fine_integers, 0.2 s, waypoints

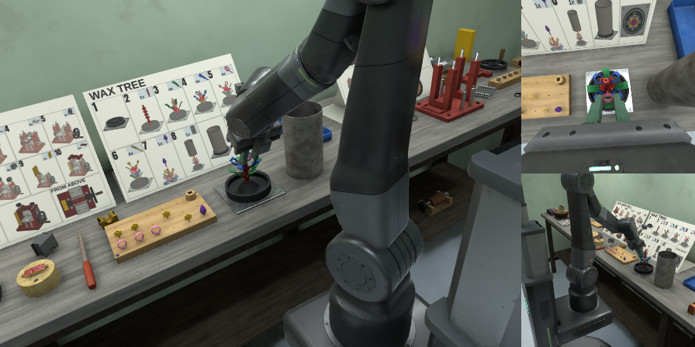R 452 28 119, 50 0 -87, 2 -100 2, 20. Base. Camera -280 338 584, 76 -35 -54, -47 -88 -10
45245,2803,11918,30246,357,8118,1990,0,0,0

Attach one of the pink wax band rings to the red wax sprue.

45410,2811,11626,30247,353,8131,0,-2,8,0
